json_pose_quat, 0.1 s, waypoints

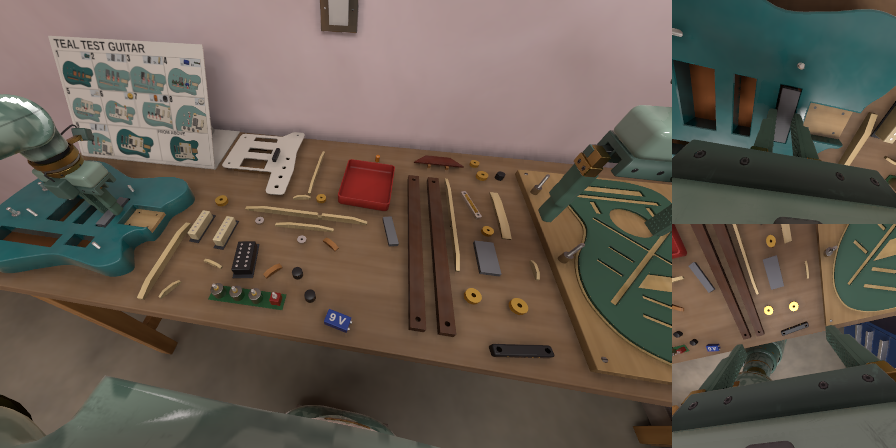R 393 -265 1120, 0 0 -100, 0 -100 0, 110. L 441 581 917, 2 1 -100, 1 -100 -1, 21. Base. Head 10 52. Camera 143 13 1359, 61 11 -79, 17 -98 0
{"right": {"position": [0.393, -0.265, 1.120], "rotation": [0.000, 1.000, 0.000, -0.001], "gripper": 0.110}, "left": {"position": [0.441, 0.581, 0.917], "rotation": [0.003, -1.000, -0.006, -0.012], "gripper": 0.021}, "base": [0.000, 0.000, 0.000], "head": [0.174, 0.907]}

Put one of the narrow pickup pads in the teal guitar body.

{"right": {"position": [0.393, -0.265, 1.121]}, "left": {"position": [0.441, 0.581, 0.918], "gripper": 0.036}, "base": [0.000, 0.000, -0.001], "head": [0.173, 0.908]}
